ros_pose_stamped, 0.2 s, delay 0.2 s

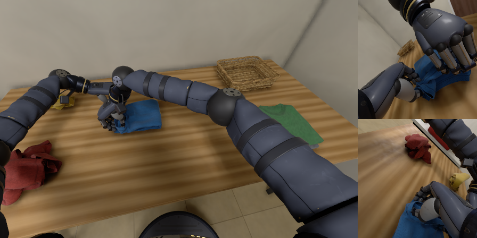R 475 244 37, 2 -10 -99, -20 97 -10, 18, tips 15 30 124, 21 63 125, 4 63 125, -13 64 122, -28 66 109. L 603 271 37, 7 -33 -94, -19 92 -34, 18, tips 15 -30 125, 21 -63 125, 4 -64 126, -12 -64 122, -28 -66 109. Base. Head 0 50. Camera 127 0 499, 64 0 -77, 0 -100 0
right_pose: {position: {x: 0.4747, y: 0.2442, z: 0.0371}, orientation: {x: -0.103, y: 0.993, z: -0.051, w: 0.005}}
right_gripper: {position: 0.0180}
right_thumb: {thumb_x: 0.0149, thumb_y: 0.0302, thumb_z: 0.1242}
right_index: {index_x: 0.0213, index_y: 0.0633, index_z: 0.1249}
right_middle: {middle_x: 0.0040, middle_y: 0.0632, middle_z: 0.1248}
right_ring: {ring_x: -0.0126, ring_y: 0.0638, ring_z: 0.1218}
right_little: {little_x: -0.0278, little_y: 0.0657, little_z: 0.1092}
left_pose: {position: {x: 0.6026, y: 0.2707, z: 0.0365}, orientation: {x: -0.102, y: 0.980, z: -0.170, w: 0.016}}
left_gripper: {position: 0.0185}
left_thumb: {thumb_x: 0.0151, thumb_y: -0.0298, thumb_z: 0.1250}
left_index: {index_x: 0.0206, index_y: -0.0630, index_z: 0.1255}
left_middle: {middle_x: 0.0039, middle_y: -0.0636, middle_z: 0.1256}
left_ring: {ring_x: -0.0125, ring_y: -0.0638, ring_z: 0.1219}
left_little: {little_x: -0.0276, little_y: -0.0660, little_z: 0.1095}
base: {forward: 0.0000, left: 0.0000, turn_left: 0.000}
head: {pan: -0.001, tilt: 0.871}

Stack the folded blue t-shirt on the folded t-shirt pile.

right_pose: {position: {x: 0.4708, y: 0.2617, z: 0.0416}, orientation: {x: -0.087, y: 0.996, z: 0.009, w: -0.001}}
right_gripper: {position: 0.0293}
right_thumb: {thumb_x: 0.0148, thumb_y: 0.0243, thumb_z: 0.1241}
right_index: {index_x: 0.0208, index_y: 0.0687, index_z: 0.1249}
right_middle: {middle_x: 0.0040, middle_y: 0.0687, middle_z: 0.1249}
right_ring: {ring_x: -0.0126, ring_y: 0.0691, ring_z: 0.1218}
right_little: {little_x: -0.0278, little_y: 0.0713, little_z: 0.1092}
left_pose: {position: {x: 0.5993, y: 0.2901, z: 0.0410}, orientation: {x: -0.098, y: 0.988, z: -0.115, w: 0.010}}
left_gripper: {position: 0.0280}
left_thumb: {thumb_x: 0.0150, thumb_y: -0.0245, thumb_z: 0.1249}
left_index: {index_x: 0.0207, index_y: -0.0693, index_z: 0.1255}
left_middle: {middle_x: 0.0039, middle_y: -0.0695, middle_z: 0.1257}
left_ring: {ring_x: -0.0125, ring_y: -0.0699, ring_z: 0.1220}
left_little: {little_x: -0.0277, little_y: -0.0715, little_z: 0.1095}
